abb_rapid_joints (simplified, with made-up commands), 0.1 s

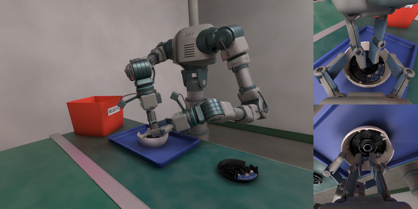R joints 71 -16 -79 55 -109 90 90, 448 199 58, -13 8 -99, -37 -93 -3, 16. L joints -8 18 8 116 -105 57 -57, 453 199 55, 64 -69 -32, -73 -68 -1, 94. Torso joints 321. Camera 768 680 264, -56 -80 -19, -81 58 -6
T_ROB_R: MoveAbsJ [71.4,-16.4,-78.5,54.8,-108.9,89.7,90.3], v10, fine, tool0;
T_ROB_R: g_MoveTo 16.0;
T_ROB_L: MoveAbsJ [-8.2,18.0,7.9,115.8,-105.4,56.5,-57.1], v10, fine, tool0;
T_ROB_L: g_MoveTo 93.9;
Set_torso [321.1];

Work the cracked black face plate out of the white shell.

T_ROB_R: MoveAbsJ [72.6,-16.5,-80.8,55.1,-109.3,89.9,80.5], v100, fine, tool0;
T_ROB_L: MoveAbsJ [-9.3,16.7,8.0,117.9,-108.8,55.1,-54.2], v100, fine, tool0;
T_ROB_L: g_MoveTo 93.8;
